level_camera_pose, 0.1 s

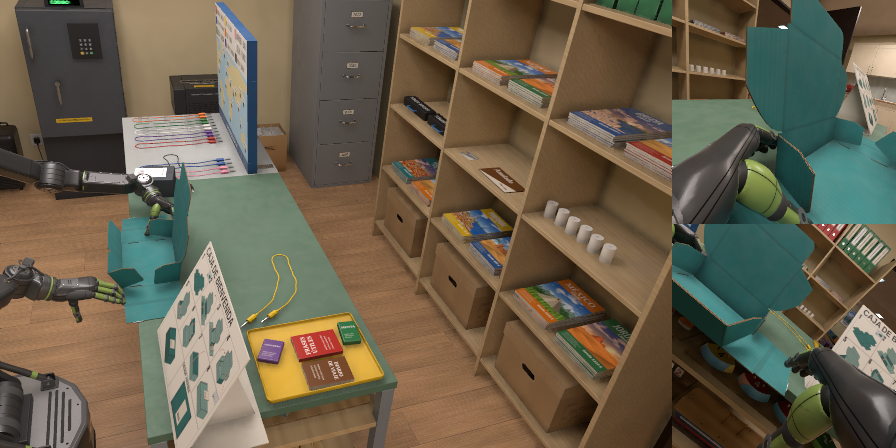R -553 1002 1141, 33 93 16, 83 -37 42, 96, tips 15 -12 123, 21 106 124, 4 106 125, -13 107 122, -28 104 102. L -494 1019 1556, 9 56 -82, -95 30 10, 96, tips 17 13 123, 21 -103 125, 4 -106 125, -12 -107 121, -28 -103 103. Base. Camera 1899, 4 52 85, 100 -7 0
R362750535533593516583463542096t500500500i500500500m500500500r500500500l500500500 L376755639509556418405530510096t500500500i500500500m500500500r500500500l500500500 B500500500

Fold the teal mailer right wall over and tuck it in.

R359758533545587522577450539096l501499500 L376758639510557418406532511096t475502494i501496499m500501500r500499500l500499499
